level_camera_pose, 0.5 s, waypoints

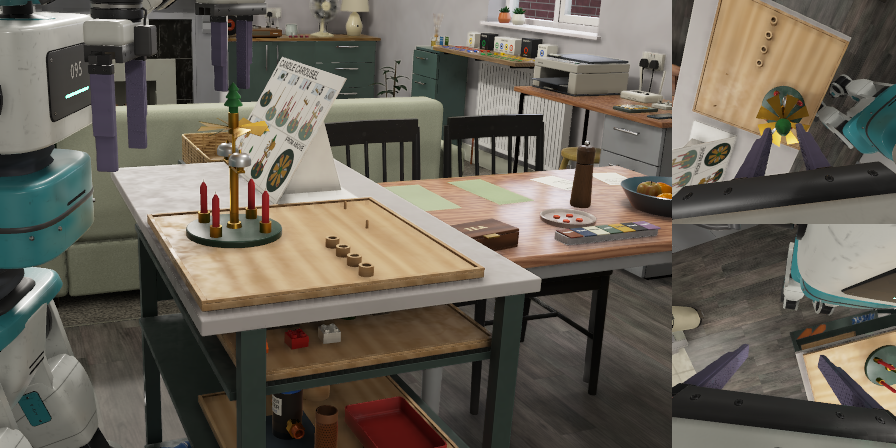R -268 234 1068, 0 100 0, 4 0 100, 128. L -179 202 1504, 0 100 -1, -62 0 -79, 44. Camera 1357, 1 29 96, 100 -3 0
R433558517500600500504500600128 L455551626500600499438500421044

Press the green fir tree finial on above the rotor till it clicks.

L444533625500600500438500421085
